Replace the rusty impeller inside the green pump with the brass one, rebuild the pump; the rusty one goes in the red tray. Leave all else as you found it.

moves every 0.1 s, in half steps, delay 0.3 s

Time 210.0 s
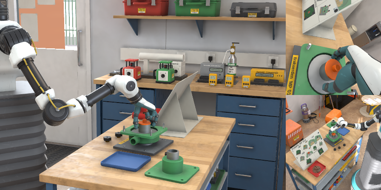C511 R506628705500600500582500557072t515503625i524590625m506590626r490541564l478540558e416603666

R504456499500502500500t500504500i500496500m500496500
R512442479500508500500
R521446450500516500500t500501500i499500500m500500499
R531468422500524500500t500510500i499495500m500495499r500500499l500500499
R536494407499528502500t500501500i500499500m500499500r500499500l500501500
R539508397497532501500t500509500i500494500m500494500r500500499l500500499
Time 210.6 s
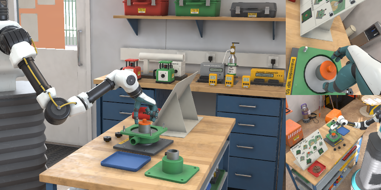C511 R507620703500600501584500555066t515506625i524587625m506587626r490541566l479539560e419600663

R539510397498532499500t500497500i500501500m500501501r500500501l500500501
R541512398498532499500i500501500
R539512399500532500500m500503500
R539512399500532500500
R539510397498532499500r500500499
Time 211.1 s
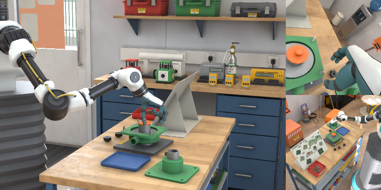C511 R516617679499600500595500532056t515513625i523583625m506583625r490540566l478539559e421589645

R539510397498532499500
R539510399498532499500
R537510403498530499500
R533510410498528499500
R523508432498522499500
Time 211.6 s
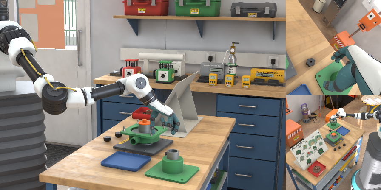C511 R525620652499600501600501505062t515508625i523585625m506586625r490540566l478539560e422581638

R515506455497514501500
R506504481497508501500
hold
hold
hold
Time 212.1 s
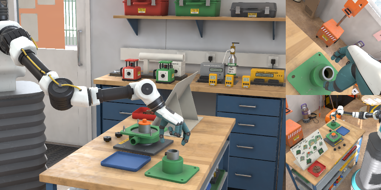C511 R533622630499600500599501483062t515508625i523585625m506586625r490540566l478539560e428578642

hold
hold
R499498504
R499496504
hold
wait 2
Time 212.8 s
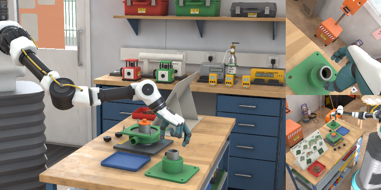C511 R533622629499600500598501481062t515508625i523585625m506586625r490540566l478539560e429578643

R494512504501500498500
R492528504
R490544503
R494546504
R496542505
R498532506
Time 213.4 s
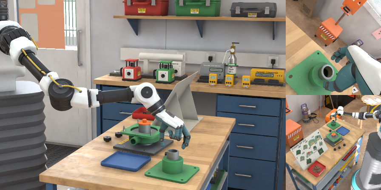C511 R533626629500600500598500481062t515508625i523585625m506586625r490540566l478539560e428579642

R498518506
hold
hold
Rt500505500i500494500m500494500
Rt500511500i500488500m500488500
